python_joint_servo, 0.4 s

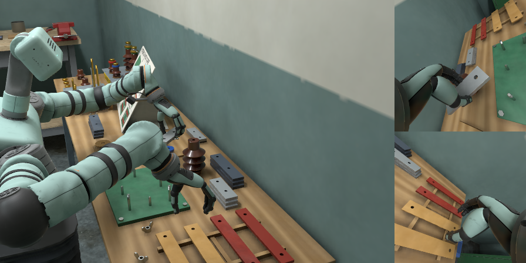R joints 125 121 -96 134 -126 83 -146, 451 -386 951, -1 0 -100, 97 -26 -1, 53, tips 13 7 105, 18 72 105, 3 72 105. L joints 83 50 -37 109 102 -98 51, 550 58 939, 2 -2 -100, -66 75 -3, 34, tips 13 -18 104, 18 -64 105, 3 -64 105. Torso joints 123. Base. Camera 169 -1143 1493, 34 85 -40, 93 -37 -2
right.servo_j([2.182, 2.108, -1.677, 2.340, -2.200, 1.455, -2.550])
right.gripper.move(0.053)
right.move_thumb(0.013, 0.007, 0.105)
right.move_index(0.018, 0.072, 0.105)
right.move_middle(0.003, 0.072, 0.105)
left.servo_j([1.450, 0.864, -0.648, 1.903, 1.786, -1.706, 0.884])
left.gripper.move(0.034)
left.move_thumb(0.013, -0.018, 0.104)
left.move_index(0.018, -0.064, 0.105)
left.move_middle(0.003, -0.064, 0.105)
torso.move(0.123)
base.move(0.000, 0.000, 0.000)

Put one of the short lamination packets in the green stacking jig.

right.servo_j([2.181, 2.109, -1.677, 2.341, -2.199, 1.453, -2.549])
right.move_thumb(0.013, 0.006, 0.105)
right.move_index(0.018, 0.073, 0.105)
left.servo_j([1.528, 0.710, -0.723, 1.962, 1.836, -1.690, 0.847])
left.gripper.move(0.019)
left.move_thumb(0.015, -0.042, 0.097)
left.move_index(0.017, -0.047, 0.101)
left.move_middle(0.003, -0.056, 0.103)
